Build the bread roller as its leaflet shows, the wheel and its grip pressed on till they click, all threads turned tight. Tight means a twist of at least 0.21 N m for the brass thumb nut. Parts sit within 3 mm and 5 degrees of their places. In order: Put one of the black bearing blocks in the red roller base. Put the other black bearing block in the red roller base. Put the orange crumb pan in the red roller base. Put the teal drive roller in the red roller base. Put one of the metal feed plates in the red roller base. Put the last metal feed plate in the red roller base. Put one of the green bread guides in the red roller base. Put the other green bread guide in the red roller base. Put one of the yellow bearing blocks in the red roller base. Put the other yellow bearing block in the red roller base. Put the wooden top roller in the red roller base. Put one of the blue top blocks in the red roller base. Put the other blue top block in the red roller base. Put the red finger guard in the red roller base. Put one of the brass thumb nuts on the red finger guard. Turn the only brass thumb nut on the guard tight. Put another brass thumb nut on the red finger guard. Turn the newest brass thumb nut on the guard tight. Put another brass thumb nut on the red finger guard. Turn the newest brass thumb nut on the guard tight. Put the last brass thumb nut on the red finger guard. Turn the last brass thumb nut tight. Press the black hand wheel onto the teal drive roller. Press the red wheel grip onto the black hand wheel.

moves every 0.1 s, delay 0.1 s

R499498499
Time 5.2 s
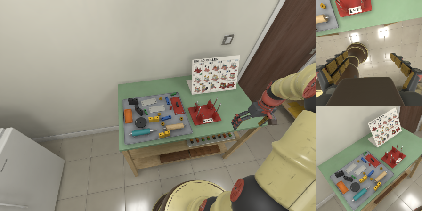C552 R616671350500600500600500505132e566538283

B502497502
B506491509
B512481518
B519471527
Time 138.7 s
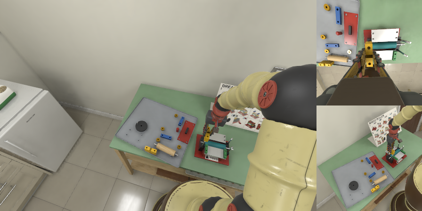C552 R569693351500600500596500472021e552543286

R500519499
R500515499
R500505499
hold
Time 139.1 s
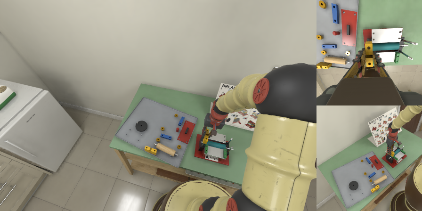C552 R569699351500600499596500472021e553545290

hold
R500498499
R500500499
R500505500
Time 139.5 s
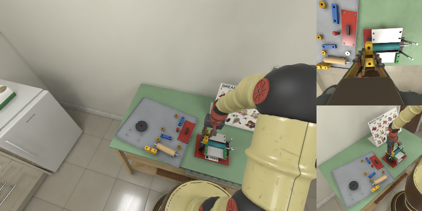C552 R569699351500600500596500472021e553545291

R500513499
R500521499
R501526499
R501523499
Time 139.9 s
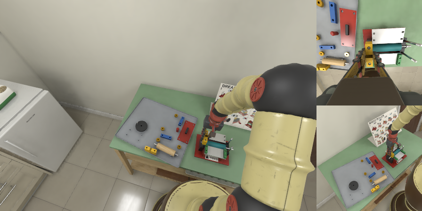C552 R569706351500600500596500472021e554550296

R500518499501500500510
R500511499
R500506499
R500502499
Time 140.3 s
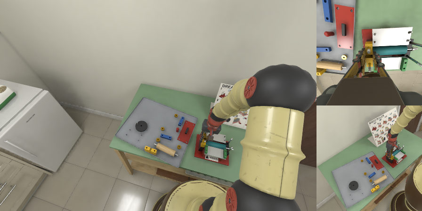C552 R569713351500600500596500472023e555553300

hold
hold
hold
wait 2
R500490499
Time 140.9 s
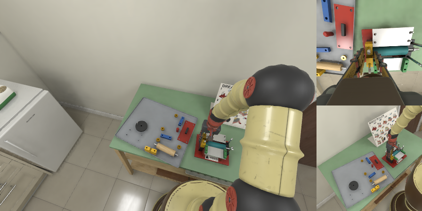C552 R569713351500600500596500472031e555553300

R500479499
R500463499
R498454498500499500505
R490454498500495500500
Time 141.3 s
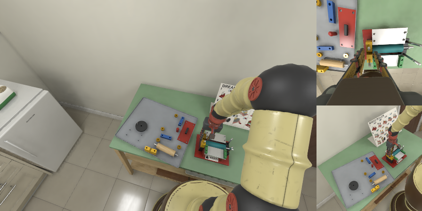C552 R569701350500600501596500472031e553546291

R480464497499490500500
R470484495499485500500
R464500496499482500500
R460510494499480500500
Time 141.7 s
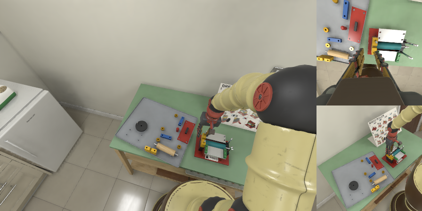C552 R559693350501600500600499490036e547542285

R460511495500480501500
R461510494500480501500
R461510494500480501500
R461510493500480501500
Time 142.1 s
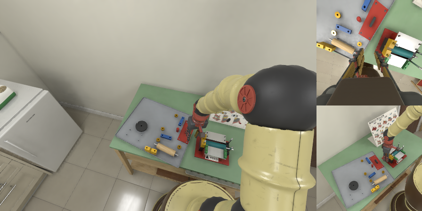C552 R543698348501600500598499518036e542543287

R461511494500480501500
R461511494500480501500
R461511494500480501500
R461511494500480502500
